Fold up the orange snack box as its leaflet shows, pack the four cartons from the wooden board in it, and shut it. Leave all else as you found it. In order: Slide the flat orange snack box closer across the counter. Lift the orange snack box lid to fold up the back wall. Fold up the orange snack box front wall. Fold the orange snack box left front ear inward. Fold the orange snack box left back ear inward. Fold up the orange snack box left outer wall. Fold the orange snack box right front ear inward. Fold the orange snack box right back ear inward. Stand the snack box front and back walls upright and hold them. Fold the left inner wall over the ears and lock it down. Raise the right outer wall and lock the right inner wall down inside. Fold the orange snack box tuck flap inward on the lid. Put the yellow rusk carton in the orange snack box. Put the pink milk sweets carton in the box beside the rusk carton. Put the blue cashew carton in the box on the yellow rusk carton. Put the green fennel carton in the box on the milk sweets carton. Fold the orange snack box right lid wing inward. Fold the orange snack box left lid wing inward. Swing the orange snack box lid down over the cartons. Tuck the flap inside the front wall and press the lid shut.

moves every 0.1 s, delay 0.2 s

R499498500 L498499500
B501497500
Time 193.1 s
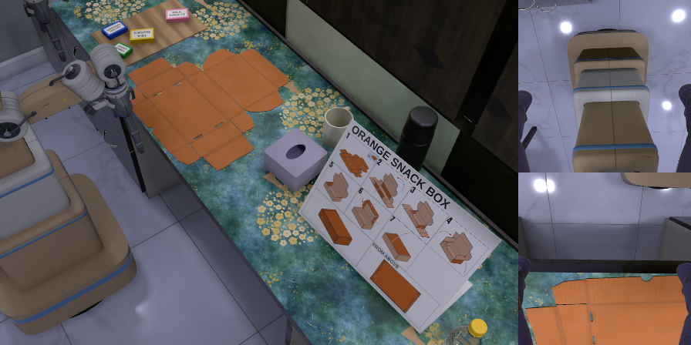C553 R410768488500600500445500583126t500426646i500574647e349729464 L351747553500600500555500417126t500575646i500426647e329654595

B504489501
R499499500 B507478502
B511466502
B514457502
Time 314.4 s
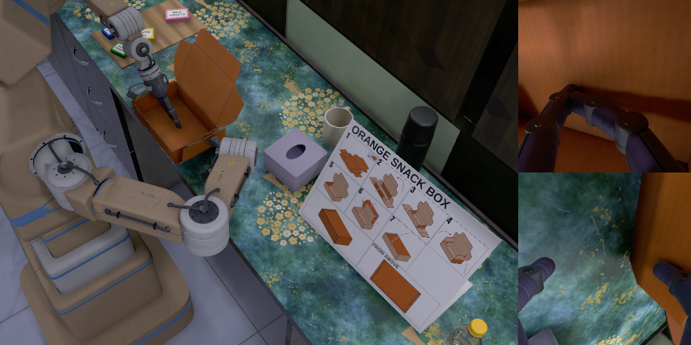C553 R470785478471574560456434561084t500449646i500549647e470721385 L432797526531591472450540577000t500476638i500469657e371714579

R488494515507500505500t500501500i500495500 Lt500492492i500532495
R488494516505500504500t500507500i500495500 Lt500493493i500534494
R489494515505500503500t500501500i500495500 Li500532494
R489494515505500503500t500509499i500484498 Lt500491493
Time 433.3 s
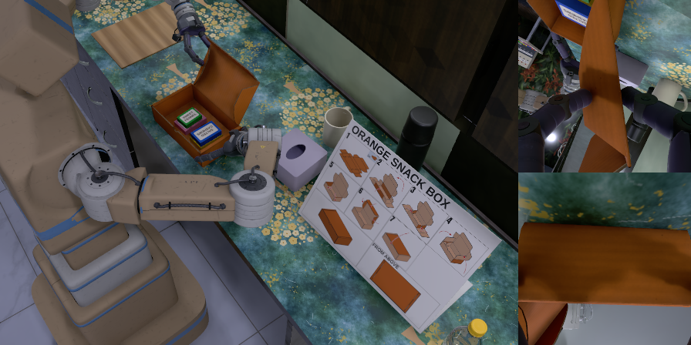C553 R469790495450567555426500433126t500422642i500581642e492723403 L458764551539544419566549558022t500521645i500482645e376718573

L500499498
L500499499
L500500499
hold
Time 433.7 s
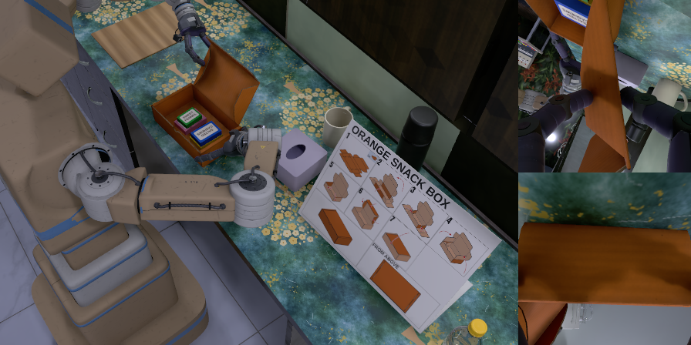C553 R469790495450567555426500433126t500422642i500581642e492723403 L459764551539544419565549558021t500520645i500482645e377719572

hold
hold
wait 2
L502501500499498503500
L505503501498496507500
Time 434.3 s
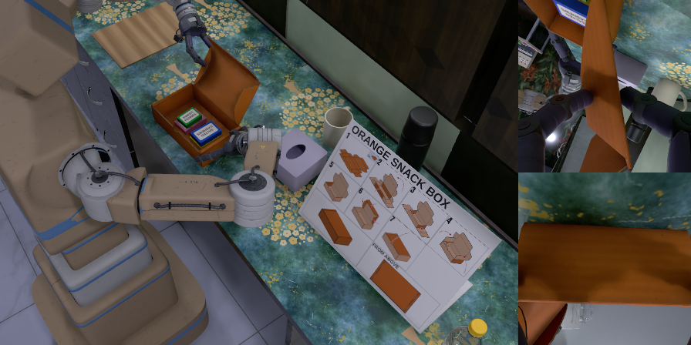C553 R469790495450567555426500433126t500422642i500581642e492723403 L459764551539544419565549558021t500520645i500482645e377719572

L506504500497496509500
L505504500497496508500t500497500i500504500
L504504500498496507500
L502503500i500504500
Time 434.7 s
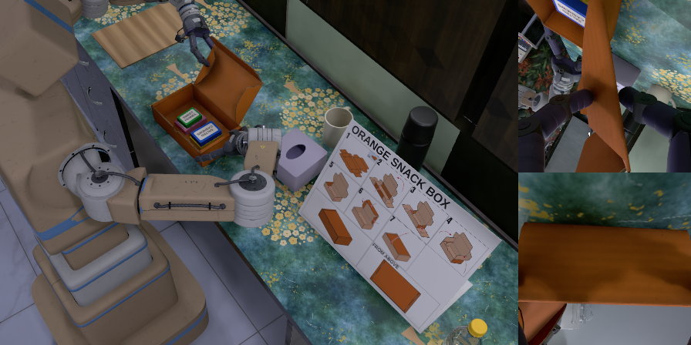C553 R470790495450567555426500433126t500422642i500581642e492723403 L462766552538545419557558559020t500519645i500483645e383722566

Lt500497499i500504499
Li500504499
R499498500500500500500 L497498498
L497498498500500500500t500498500i500504500
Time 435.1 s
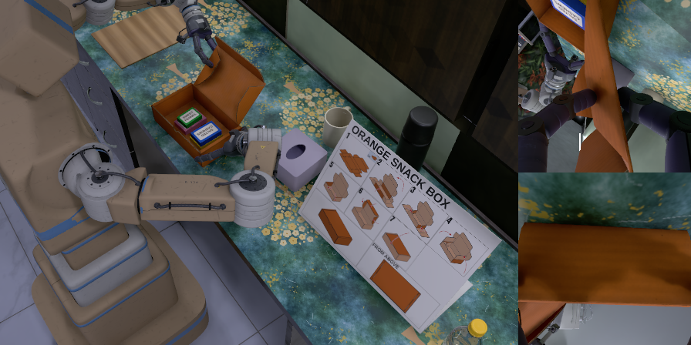C553 R470790495450567555426500433126t500422642i500581642e492723403 L463767552538546420553560560014t500516644i500486644e385723564

L497499498500499501500t500497500i500505499
L497500498499499502500t500496499i500506498
Lt500495499i500508498
Lt500495498i500509497
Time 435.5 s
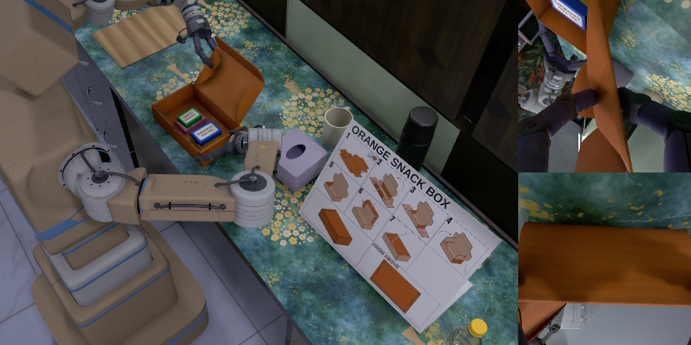C553 R470790495450567555426500433126t500422642i500581642e492723403 L463767552539546420552561560010t500515644i500487645e385723564

Lt500494498i500510496
Lt500494498i500511496
Lt500494498i500512495
Lt500494498
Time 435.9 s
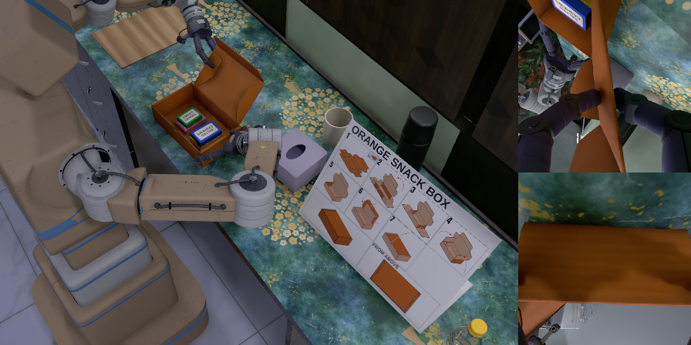C553 R470790495450567555426500433126t500422642i500581642e492723403 L463768552538546420551562559003t500511643i500491644e386724563

L496497499499500501500t500496499i500508497
L495495501498499503500t500498500i500504499
L495493502498498501500t500499500i500502499
R498499499 L492492500502499496500i500501499e491488511
L487492499505500494500t500501499i500499499e481482519
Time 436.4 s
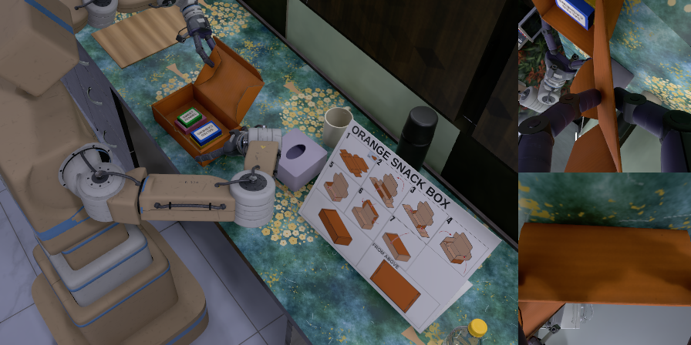C553 R470790495450567555426500433126t500422642i500580642e492723403 L463767553538545419549564559004t500511644i500490645e387725562

L484492498507499495500i500501499e477482523
L482493501507497496500i500501499e472489523
L480493504508495498500t500500499i500501499
L477494509508493500500t500512500i500488500
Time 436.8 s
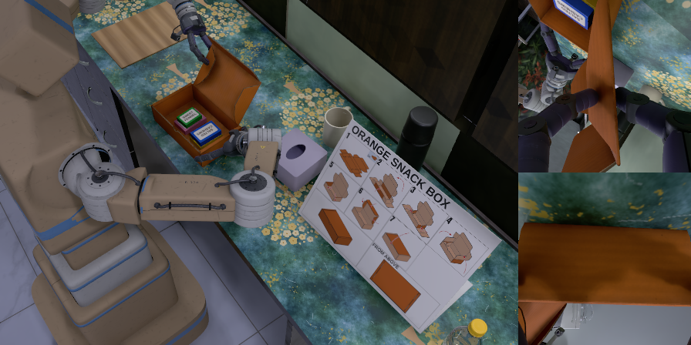C553 R469790495450567555426500433126t500422642i500580642e492723403 L459764553542547423553556564010t500514644i500487645e379718570

L475494513508491501500t500515501i500485501
L473494516507488502500t500513502i500486502
L473494517507486504500t500504501i500494501
L481494512507493503500t500511501i500487501
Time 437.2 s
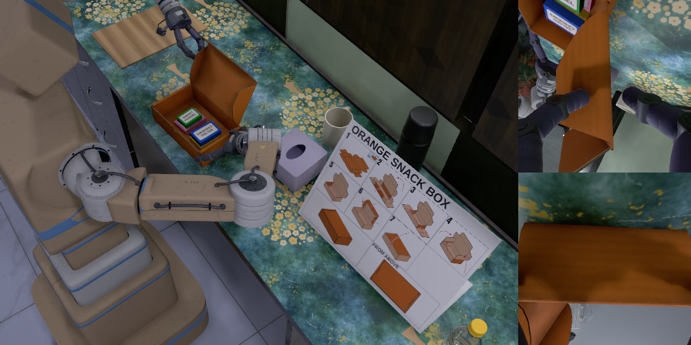C553 R469790495450567555426500433126t500422642i500581642e492723403 L451763558551556434544548576033t500526645i500476645e363717581

L493493504506506500500t500516500i500483500
L502493499506515498500t500515500
L504492498506518497500i500491500
L504491498506518497500
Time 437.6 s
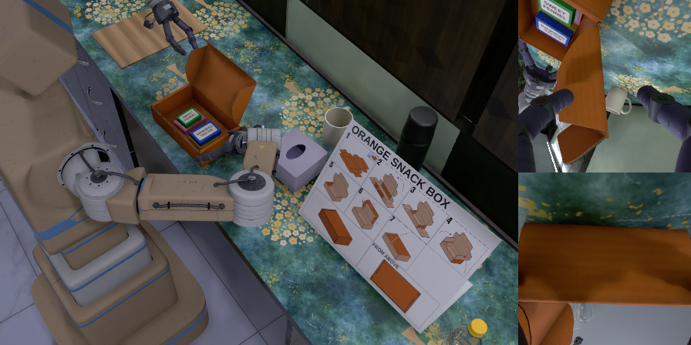C553 R469790495450567555426500433126t500422643i500581642e492723403 L445761563550563440544541580066t500542646i500459647e355713583

L503491497506517497500
L503491497506517497500
L503491498506517497500
Rt500518506i500476508 L502492498505513497500
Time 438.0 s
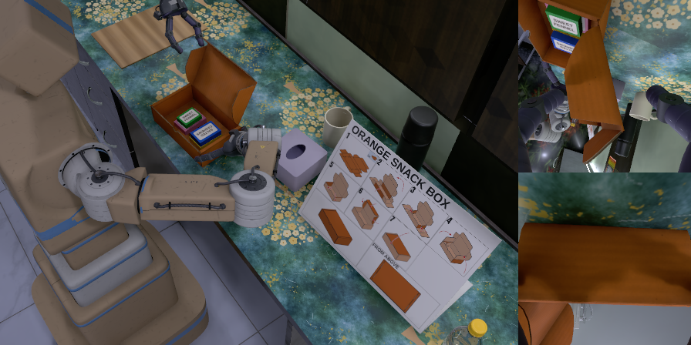C553 R469790495450567555426500433126t500422643i500581642e492723403 L446758562537566435565532569072t500545646i500456647e369704575

hold
hold
L498500499500500500500
L498499499
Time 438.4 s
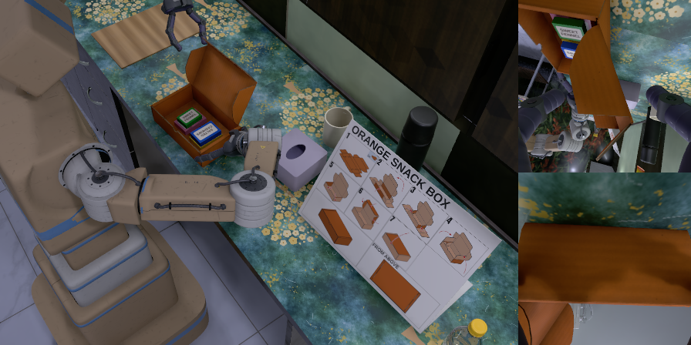C553 R469790495450567555426500433126t500422643i500581642e492723403 L447756562531568434573527562073t500545646i500456647e375701570

hold
hold
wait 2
L497500498
hold
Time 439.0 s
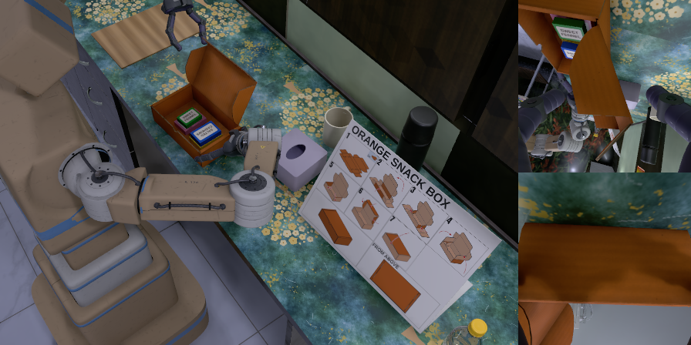C553 R469790495450567555426500433126t500422643i500581642e492723403 L447756562531568434573528562073t500545646i500456647e375701570

hold
L500498497501500500500
L509496487507502503500
L519493475514503506500
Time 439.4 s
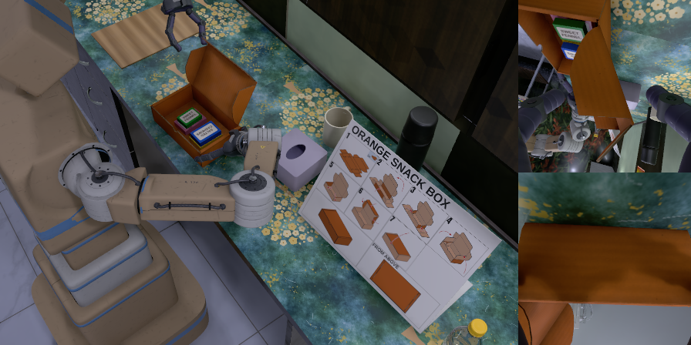C553 R469790495450567555426500433126t500422643i500581642e492723403 L447756562531568434573527562073t500545646i500456647e375701571

L524493469518503507500
L525495468519503505500
L524498468518502502500
L523500468518501499500
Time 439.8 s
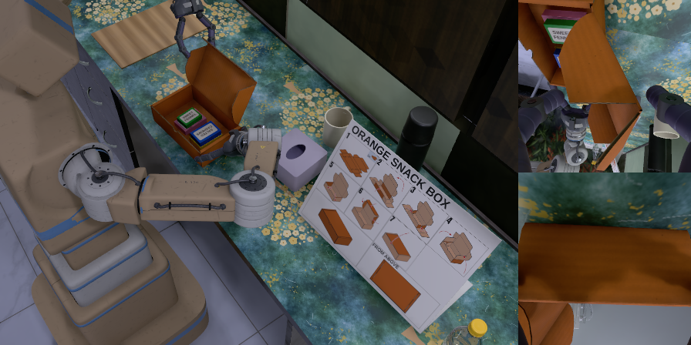C553 R469790495450567555426500433126t500422643i500581642e492723403 L455755553523582447574521564073t500545646i500456647e383696560

L521502468516501497500
L520502467514501496500
L518502467510500497500
L513501468506500498500
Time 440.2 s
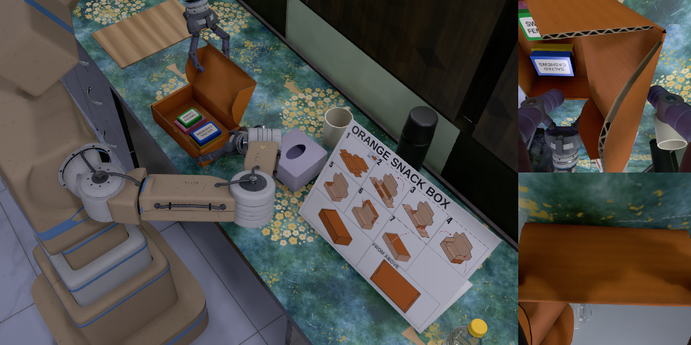C553 R469790495450567555426500433126t500422643i500581642e492723403 L467756538523593471576502565073t500545646i500456647e392691544

L500494472
L485488479500500501500
L477486483498500502500
L476488482497500503500
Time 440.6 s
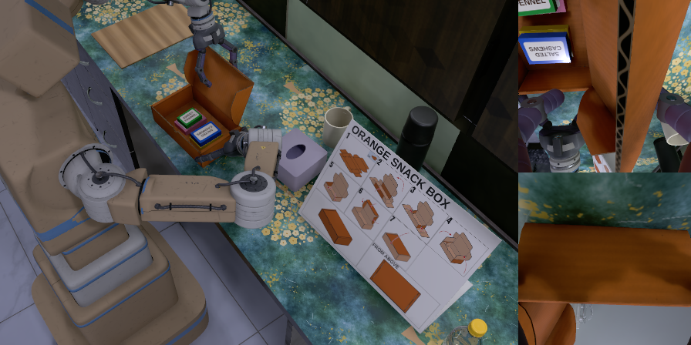C553 R470790495450567555426500433126t500422643i500581642e492723403 L469754527524594476576498565073t500545646i500456647e393688539

L476490482497500503500
L476494482497500502500
L476497482496500501500t500499500
L476499482494500500500t500498500
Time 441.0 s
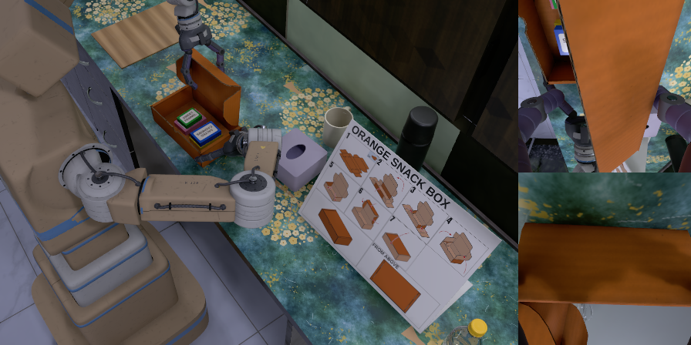C553 R469790495450567555426500433126t500422643i500581642e492723403 L461751520521594473575502566074t500546646i500456647e389685543

L476502482492500498500
L476505483490500496500
L476508484489500495500
L478511485489499496500
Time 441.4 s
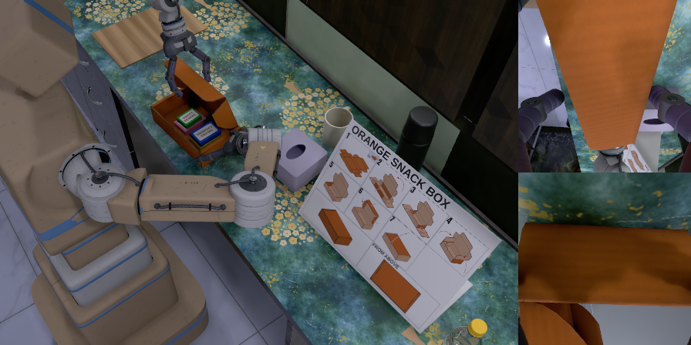C553 R469790495450567555426500433126t500422643i500581642e492723403 L452751512523591465575506566074t500546646i500456647e383686554

L480515486489499496500t500497501
L484517489490499496500
L489512493494500497500t500497500
hold
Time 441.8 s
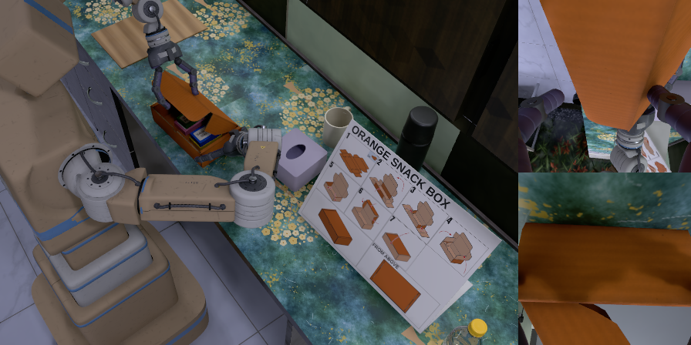C553 R469790495450567555426500433126t500422643i500581642e492723403 L443757506530582451575511565072t500545647i500456647e375700570

hold
Lt500499500
L499500501499500501500
L502502503497500503500t500499500
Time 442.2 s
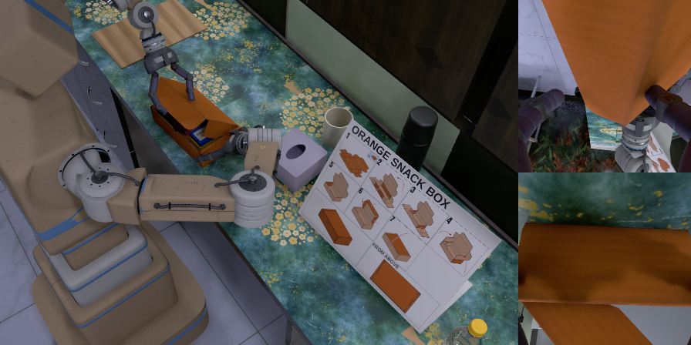C553 R469790495450567555426500433126t500422643i500581642e492723403 L442759505531580449575512565071t500544646i500456647e374701571

L506505505495500505500t500501500
L509506507495500506500t500501500
L508507507496499505500
L505508505500499499500t500501500
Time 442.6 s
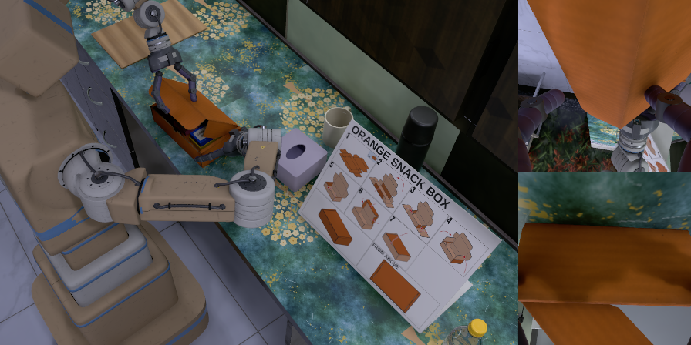C553 R469790495450567555426500433126t500422643i500581642e492723403 L444760506527579446574518564071t500544646i500456647e375703571

L503509503505500494500
L501509502507500492500
L501509501507500492500
L501509502506500494500
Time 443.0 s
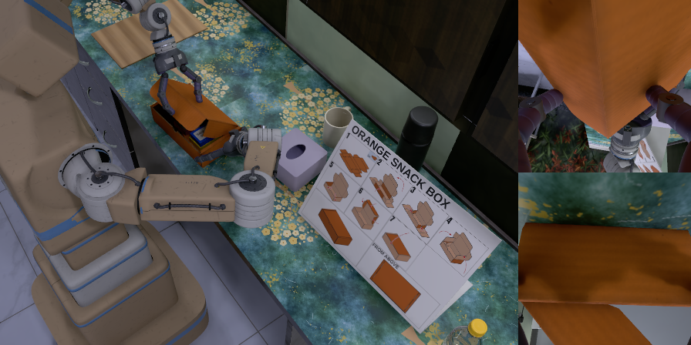C553 R469790495450567555426500433126t500422643i500581642e492723403 L447764508530580448575515565074t500545646i500455647e376705570

L502509503505500495500
L503509503503500496500
L503509504502500497500i500502500
L503509504502499498500
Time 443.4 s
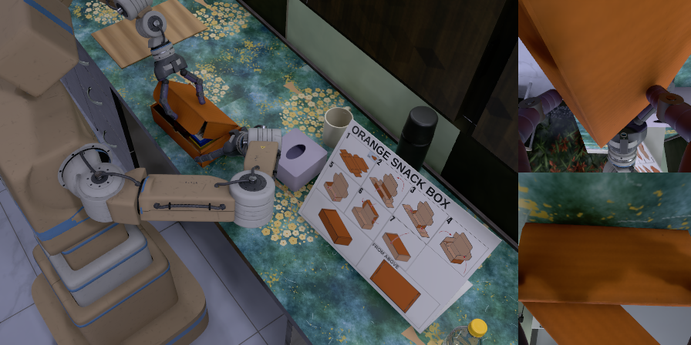C553 R469790495450567555426500433126t500422643i500581642e492723403 L448768509536581454576504565075t500545646i500454647e376706571

L503509504502499497500i500503500
L501510502503500496500i500504500
L498509500505500494500i500505500
L497509498507500493500t500499500i500504500
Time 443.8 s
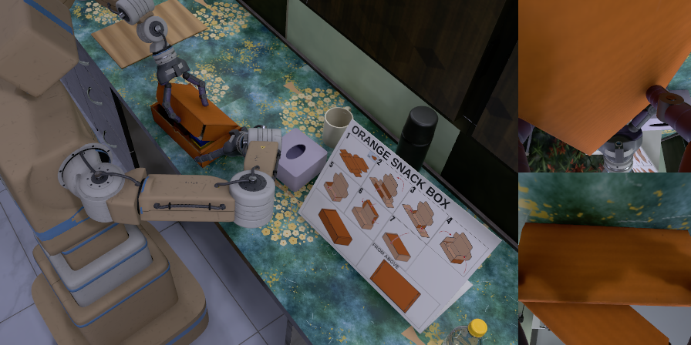C553 R469790495450567555426500433126t500422643i500581642e492723403 L450773511540581456575498566076t500545646i500452646e376709571

L496509498507500492500t500495500i500508500
L496508497506500493500t500492500i500513500
L494506496504500495500t500491500i500515500
L488500491499500501500t500495500i500510500
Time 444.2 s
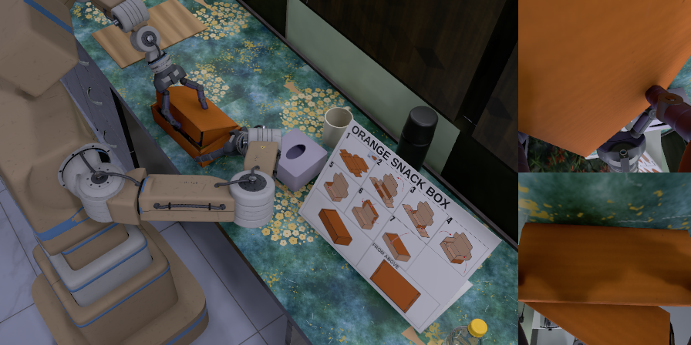C553 R469790495450567555426500433126t500422643i500581642e492723403 L449776510547580463575486565075t500544646i500452646e376710572

L482493486494500506500t500495500i500505500
L479488482491500510500t500495500i500501500
L480488483491500511500t500496500i500498500
L486493488494501508500i500501500
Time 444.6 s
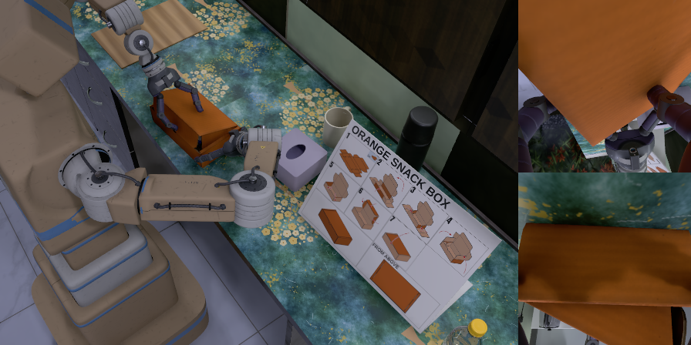C553 R469790495450567555426500433126t500423643i500582641e492723403 L445776507546580461575489566070t500546646i500459647e375711572

L492501494t500501500i500496500
L495506496499500501500i500497500
L496509497
L496511498
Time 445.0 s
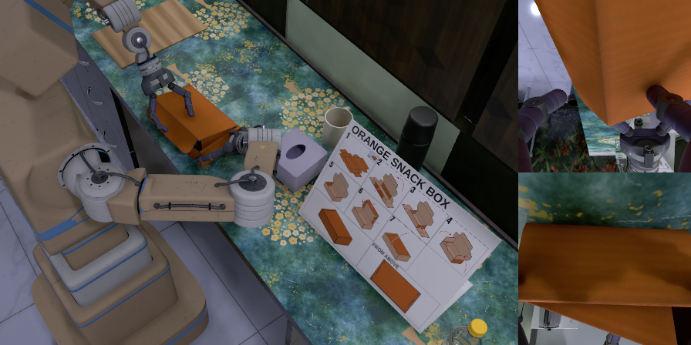C553 R469790495450567555426500432126t500423643i500582641e492723403 L440775502538581456575500566073t500546646i500457647e375710572

L497511498t500498500
Rt500515506 L497510498
L498509499e502505500
L498507499t500497500e501502500
